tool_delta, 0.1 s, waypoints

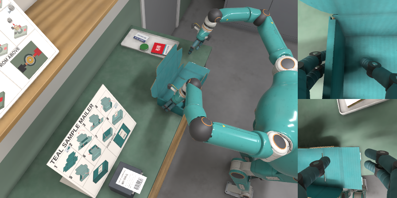R 217 1077 1089, -38 92 -7, 53 28 80, 60, tips 0 -39 146, 12 38 147, -12 38 147. L 62 1174 776, -48 86 14, 52 16 84, 46, tips 0 31 145, 12 -33 147, -12 -33 147. Base. Camera 1199, -3 82 57, 100 4 0

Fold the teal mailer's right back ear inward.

R529506528500500500501t500499500i500500500m500500500 L495499511502499501509t500509502i500500500m500500500 B500500500
